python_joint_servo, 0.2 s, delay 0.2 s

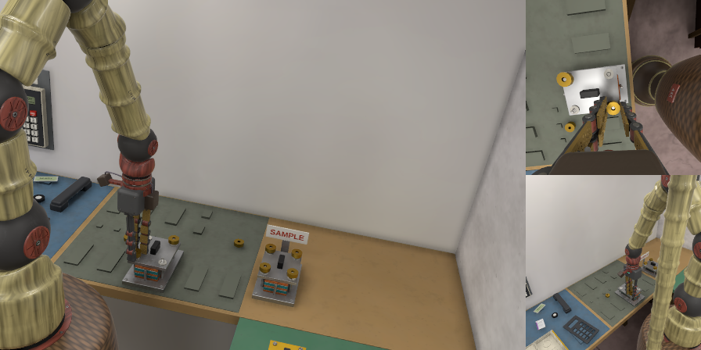R joints -8 -4 40 120 0 25 81, 386 51 81, 0 0 -100, -96 -29 0, 26. Torso joints 206. Base. Camera -430 -691 883, 78 41 -47, 52 -85 12
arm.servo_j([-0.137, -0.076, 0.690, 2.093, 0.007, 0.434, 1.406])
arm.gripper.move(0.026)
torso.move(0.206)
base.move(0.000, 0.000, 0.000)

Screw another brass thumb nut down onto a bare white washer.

arm.servo_j([-0.139, -0.069, 0.688, 2.089, -0.001, 0.439, 2.299])
arm.gripper.move(0.022)
